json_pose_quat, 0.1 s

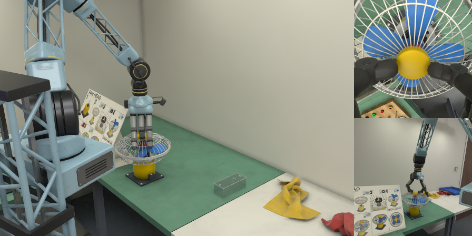R 542 81 197, 2 0 -100, -79 -62 -1, 37, tips 0 -31 158, 30 95 176, 0 29 160, -30 104 173. Base. Camera -569 -858 807, 77 53 -35, 56 -83 -2
{"arm": {"position": [0.542, 0.081, 0.197], "rotation": [0.005, -0.900, 0.437, -0.006], "gripper": 0.037, "thumb": [0.000, -0.031, 0.158], "index": [0.030, 0.095, 0.176], "middle": [0.000, 0.029, 0.160], "ring": [-0.030, 0.104, 0.173]}, "base": [0.000, 0.000, 0.000]}

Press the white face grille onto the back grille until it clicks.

{"arm": {"position": [0.542, 0.082, 0.193], "gripper": 0.022, "thumb": [0.000, -0.017, 0.151], "index": [0.030, 0.096, 0.176], "middle": [0.000, 0.008, 0.150], "ring": [-0.030, 0.108, 0.170]}}
